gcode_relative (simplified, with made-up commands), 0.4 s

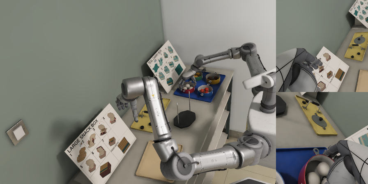R 639 -479 837, 0 0 -100, 75 66 0, 104, tips 9 -9 132, 25 111 134, 6 115 133, -12 113 132. L 603 349 1251, 0 -1 -100, -87 50 0, 104, tips 9 10 133, 25 -112 135, 6 -113 135, -11 -113 131. Base. Camera 27 1085 1995, 47 -68 -56, -87 -48 -15

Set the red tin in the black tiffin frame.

T1 G91 G1 X-3.1 Y12.0 Z53.5 A-0.4 B0.1 C-0.5 S92.2
T1 M100 (thumb) 0.0 3.9 1.9
T1 M100 (index) -0.7 -2.4 2.2
T1 M100 (middle) 0.0 -3.7 2.2
T2 G91 G1 X0.0 Y-0.7 Z0.2
